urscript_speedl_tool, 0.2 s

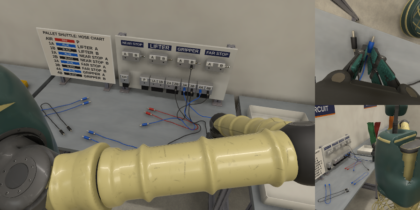R 271 863 637, 0 100 1, -99 0 17, 13. Base. Camera 1665, 2 65 76, 100 -3 0

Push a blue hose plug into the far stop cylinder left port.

speedl(in_tool([-0.001, -0.002, -0.023, 0.00, 0.00, 0.00]), a=5)
rq_move(255)
set_base([0.000, 0.000, 0.00])
